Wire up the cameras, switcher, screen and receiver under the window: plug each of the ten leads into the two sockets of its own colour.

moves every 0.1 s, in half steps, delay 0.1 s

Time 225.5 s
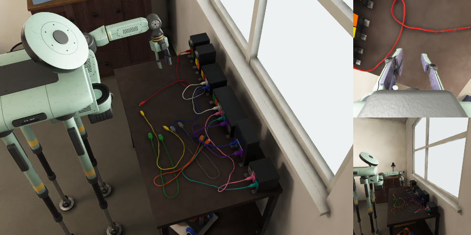C550 R472847634515597479417500443044e379794615

R463504431498576500500
R463504427500576502500
R463504425500576502500
R463504421498576500500
R463504419498574500500
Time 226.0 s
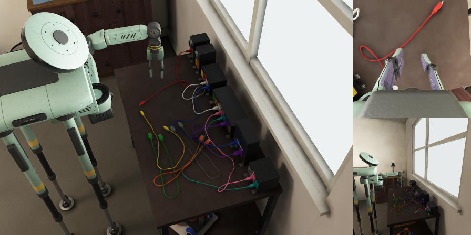C550 R462848615497597474400500510044e375797615

R463504417500574500500e494492496
R459504414500572500500e492476490
R455504414498558500500e486480489
R455504420498542502500e482496493
R464502439498522502500
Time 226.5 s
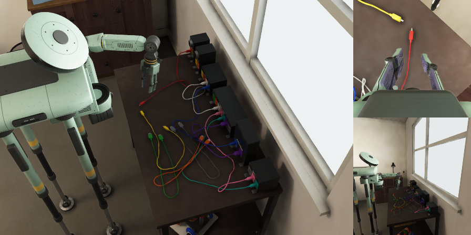C550 R451849593483597481424500565044e372795613

R476502461498508500500
R489502480
R496500494
hold
hold
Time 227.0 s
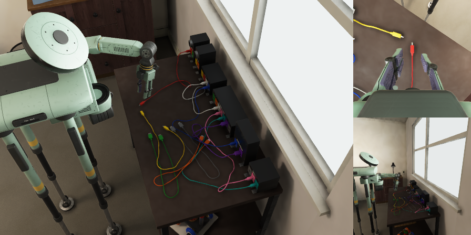C550 R446849585482597482428500570044e369795612

hold
R500508500504500496479
R498518498508500492500
R496532498514498487500
R496544496515498485500
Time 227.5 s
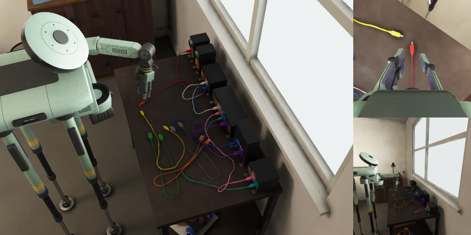C550 R446852585485598485428500570033e367796611

R496550498512498490500
R498546500
R500534500
R500522498
R500510500
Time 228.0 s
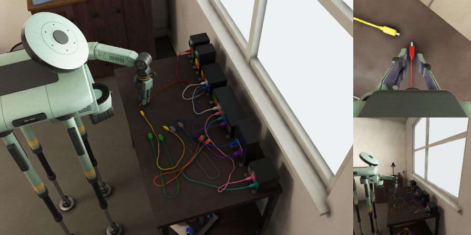C550 R445863585491599491427500569023e363801611

hold
hold
R500500500500500500477
hold
hold
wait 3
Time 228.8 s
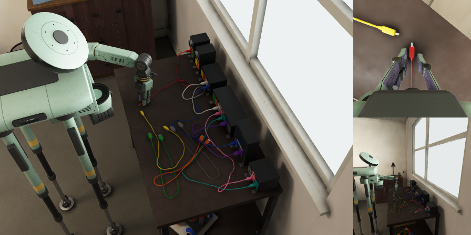C550 R445864585491599492427499569023e363801611

hold
hold
hold
hold
hold
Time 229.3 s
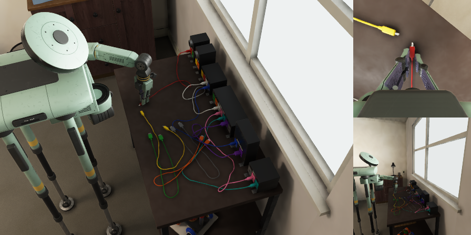C550 R445863585491599492427499569012e363801611

hold
R500480500
R502456500500504500500
R516430503500518500500
R532420505498538500500
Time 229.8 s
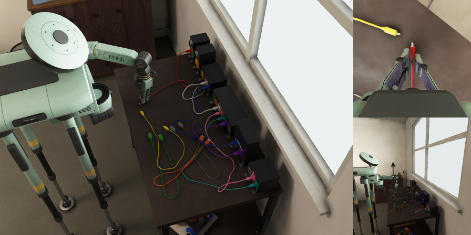C550 R445859585491599492428500570011e363799610

R546438506498558502500
R552466506500570502500
R556484504500576500500e573480515
R554490504500578498500e566480509
R552494504500578498500
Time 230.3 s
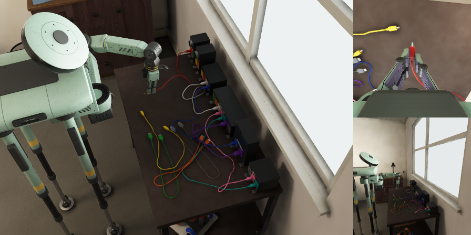C550 R457846587487599496473500596011e379794615

R550500504500580500500e556498510
R546502506500578500500e546486502
R542500506500578498500e544498502
R540502506500576498500
R538504507500576500500e532502503
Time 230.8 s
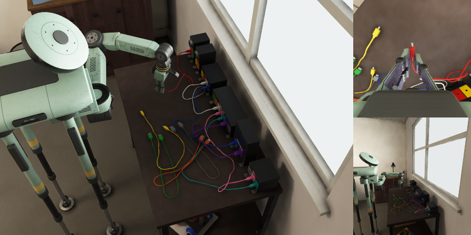C550 R470845588488599505544501590011e393792617

R538502509500578500500e524486497
R536500511502580498500
R533500513500576498500
R535502515500578500500
R535502517500578500500e508498500
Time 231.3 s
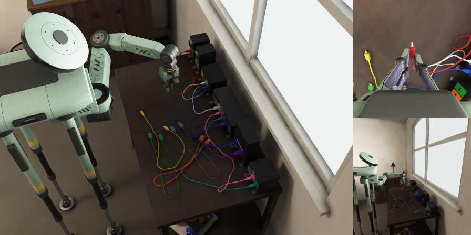C550 R480845591495599511592500540011e400794618

R533502521500578500500e502492498
R531500523500578498500e502508502
R531502523500578498500
R533502527500578500500
R533502529500578500500
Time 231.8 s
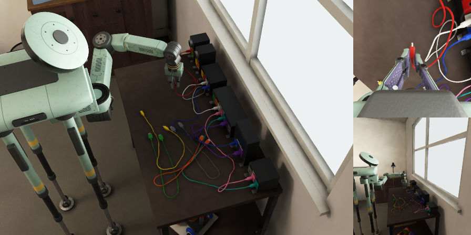C550 R489846596504599512595500469011e402797619

R537502533500578500500
R539504535502578498500
R545506536502578498500
R556510538500574500500
R570520539500550500500
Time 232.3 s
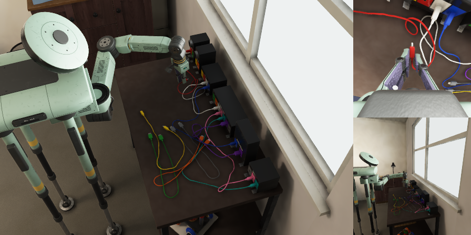C550 R499847605511599506551500414011e406805620

R577530533502528498500
R559530522
R537522513
R516512505
R504504500500500500500
